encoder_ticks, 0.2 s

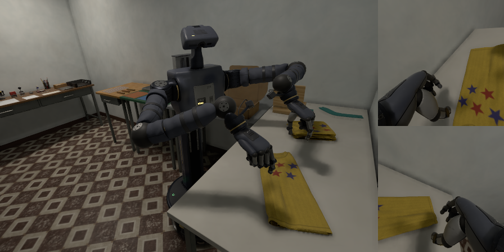R joints 74 34 -61 98 52 -77 48, 627 -98 166, 7 13 -99, 98 19 9, 32, tips 15 15 124, 15 81 126, 6 43 74, -10 40 65, -22 40 59. L joints 100 48 -95 115 60 -81 79, 555 184 165, 2 -1 -100, -99 -16 -2, 32, tips 15 -14 125, 16 -80 125, 7 -43 74, -10 -40 65, -21 -39 59. Torso joints 595. Base. Camera 990 -504 561, -83 38 -42, 44 89 -8
2885,2435,1349,3161,2637,1177,2591,32,15,15,124,15,81,126,6,43,74,-10,40,65,-22,40,59,3190,2598,970,3354,2732,1132,2948,32,15,-14,125,16,-80,125,7,-43,74,-10,-40,65,-21,-39,59,595,0,0,2048

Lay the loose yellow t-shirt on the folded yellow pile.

2857,2429,1348,3206,2588,1154,2700,31,15,13,124,15,81,126,6,44,74,-10,41,67,-22,40,59,3166,2597,972,3316,2734,1207,2869,35,15,-11,125,15,-83,125,6,-43,74,-10,-40,66,-21,-39,59,595,0,0,2048
